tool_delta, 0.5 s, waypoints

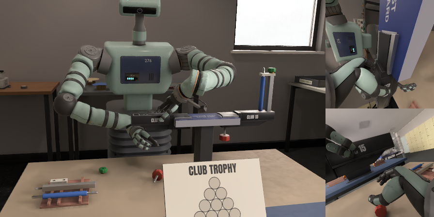R -33 380 1079, 75 31 -59, -56 -18 -81, 38, tips 13 13 104, 18 64 106, 4 64 106. L -8 278 1085, -65 75 -12, 19 0 -98, 34, tips 12 -13 105, 17 -59 105, 3 -60 105. Base. Camera 498, 0 22 98, 100 -2 0

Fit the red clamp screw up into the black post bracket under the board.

R451526513544477500499t500502500i500500500m500501499 L500500498500500500485t503466489i501522493m500513495 B500500500
